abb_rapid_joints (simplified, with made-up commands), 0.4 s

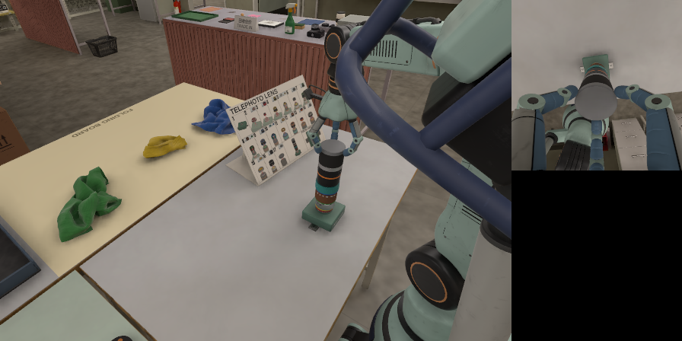R joints 28 -14 107 5 78 99, 288 -137 257, 0 0 -100, -61 -79 0, 61, tips 0 -40 146, 33 19 145, -33 19 145. Torso joints 223. Base. Camera 38 500 701, 49 -62 -62, -80 -60 -4
MoveAbsJ [27.8,-13.9,106.9,4.9,78.2,99.3], v10, fine, tool0;
g_MoveTo 60.9;
Set_thumb [0.0,-39.6,145.8];
Set_index [32.9,18.9,145.4];
Set_middle [-32.7,18.7,144.8];
Set_torso [223.3];
Set_base [0.0,0.0,0.0];

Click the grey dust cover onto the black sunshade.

MoveAbsJ [27.8,-14.0,106.7,4.9,78.5,99.3], v10, fine, tool0;
g_MoveTo 75.2;
Set_thumb [0.0,-46.6,146.8];
Set_index [38.9,22.9,146.4];
Set_middle [-39.4,23.2,146.8];
